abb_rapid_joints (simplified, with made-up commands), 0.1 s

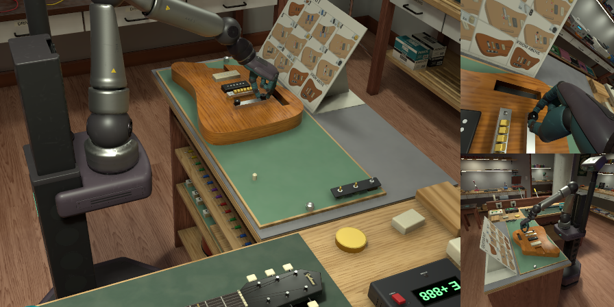R joints -65 20 -62 107 -2 31 34, 536 59 942, 0 1 -100, 92 -38 -1, 5, tips 16 33 124, 15 61 125, 7 45 63, -10 43 56, -22 41 51. Torso joints 558. Base. Camera -184 -1321 1831, 33 74 -58, 92 -39 2
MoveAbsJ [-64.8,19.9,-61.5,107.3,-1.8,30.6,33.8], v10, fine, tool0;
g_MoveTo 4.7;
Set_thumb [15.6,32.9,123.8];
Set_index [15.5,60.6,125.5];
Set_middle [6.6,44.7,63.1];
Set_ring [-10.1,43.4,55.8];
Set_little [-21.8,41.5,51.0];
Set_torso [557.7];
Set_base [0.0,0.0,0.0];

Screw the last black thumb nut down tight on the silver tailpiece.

MoveAbsJ [-71.3,36.7,-72.0,98.2,1.6,50.0,63.3], v800, fine, tool0;
g_MoveTo 0.0;
Set_thumb [17.2,39.9,121.9];
Set_index [16.5,52.5,123.6];
Set_middle [6.6,44.8,63.1];
Set_ring [-10.2,43.7,55.6];
Set_little [-21.1,40.6,51.9];
Set_base [-0.1,0.0,0.0];
